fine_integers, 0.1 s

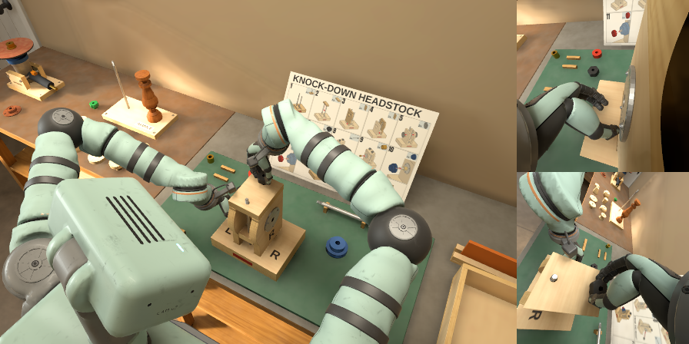R 496 50 241, -10 -19 -98, 46 86 -21, 27, tips 12 19 104, 20 57 105, 5 60 105. L 460 116 75, -4 -57 -82, -75 -53 40, 39, tips 13 -14 105, 20 -65 105, 5 -66 106. Base. Camera -18 -257 908, 58 36 -74, 50 -87 -3
49555,5033,24134,-7386,-29783,3209,2657,1169,1932,10450,1986,5722,10505,515,5977,10473,45977,11569,7455,23241,-10677,2905,3920,1265,-1364,10455,1986,-6511,10523,532,-6576,10559,0,0,0

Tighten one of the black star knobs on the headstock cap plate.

49681,5094,24184,-6729,-29928,3369,2580,1169,1832,10450,1986,5821,10505,515,6077,10473,45993,11415,7016,23210,-10613,2828,4671,1449,-1158,10491,1984,-6532,10525,464,-7503,10771,-4,14,3
